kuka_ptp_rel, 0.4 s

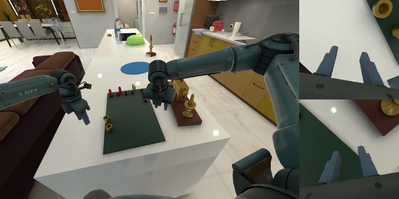R joints 110 45 -114 112 -99 83 110, 469 -234 127, 23 -23 -94, -70 -72 1, 33. L joints 94 19 -103 66 -82 81 -9, 567 111 79, 0 0 -100, -82 -57 0, 43. Torso joints 446. Base. Head -22 38. Camera 109 -32 487, 73 -29 -62, -37 -93 0

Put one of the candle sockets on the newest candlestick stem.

R: PTP_REL {A1 0.01, A2 -0.05, A3 0.03, A4 0.04, A5 0.01, A6 0.05, A7 0.08}
L: PTP_REL {A1 -2.95, A2 -14.16, A3 0.66, A4 -14.91, A5 0.33, A6 0.23, A7 5.96}
